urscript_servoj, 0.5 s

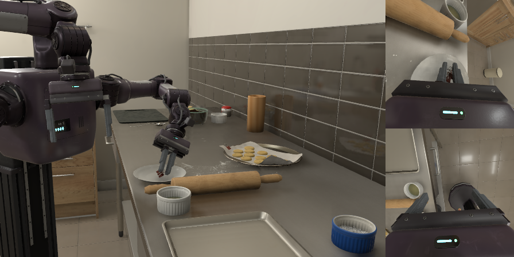R joints 164 39 -125 123 -80 45 -154, 385 -188 220, 15 -7 -99, -70 -71 -6, 110. L joints 76 85 -79 133 -44 17 109, 397 134 44, 19 -72 -67, -63 -61 48, 13. Torso joints 655. Camera 996 -765 414, -48 85 -22, 87 49 1
servoj([2.8610, 0.6786, -2.1743, 2.1387, -1.3890, 0.7806, -2.6914]) # right
rq_move(0) # right
servoj([1.3257, 1.4801, -1.3866, 2.3205, -0.7722, 0.3036, 1.8984]) # left
rq_move(225) # left
set_torso([0.655])

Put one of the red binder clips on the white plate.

servoj([1.3211, 1.4801, -1.3894, 2.3183, -0.7692, 0.3021, 1.8935]) # left
rq_move(184) # left
